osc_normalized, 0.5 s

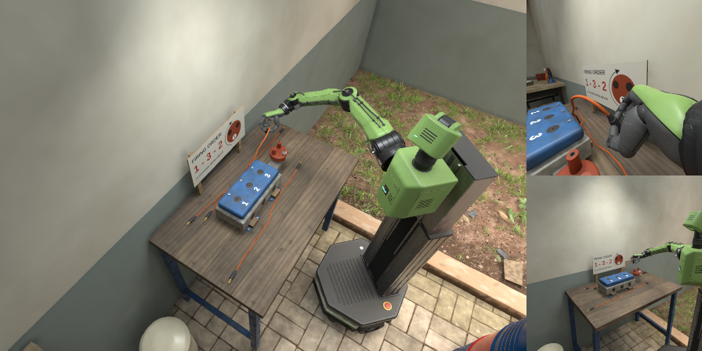R 464 -578 193, 40 59 -70, 92 -26 30, 3, tips 17 33 107, 18 58 109, 6 45 63, -10 43 56. Base. Camera 766 610 1389, -15 -60 -78, -97 22 1

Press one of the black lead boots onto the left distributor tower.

[-0.079, 0.383, 0.168, 0.441, 0.244, 0.226, 1.00, 0.007, 0.038, -0.025, 0.006, -0.031, -0.025, 0.000, 0.000, 0.000, 0.000, 0.000, 0.000, 0.000, 0.000, 0.000]
